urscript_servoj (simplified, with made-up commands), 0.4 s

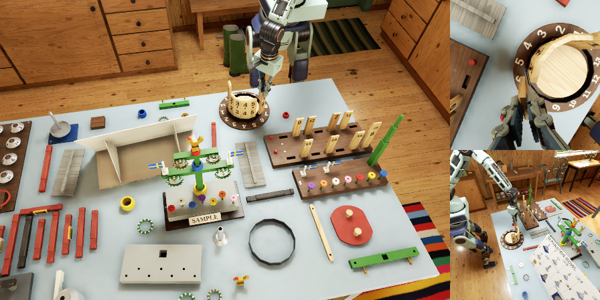R joints 8 42 -26 103 26 41 2, 472 -233 152, 1 -1 -100, -76 -64 0, 9. Torso joints 435. Base. Camera 1403 -585 1108, -57 12 -81, 20 98 0
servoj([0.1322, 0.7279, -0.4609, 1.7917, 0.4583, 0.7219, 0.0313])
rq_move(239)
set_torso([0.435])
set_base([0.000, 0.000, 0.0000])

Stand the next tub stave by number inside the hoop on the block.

servoj([0.1445, 0.7305, -0.4686, 1.8010, 0.4649, 0.7215, 0.0435])
rq_move(255)
set_base([0.000, 0.000, 0.0001])
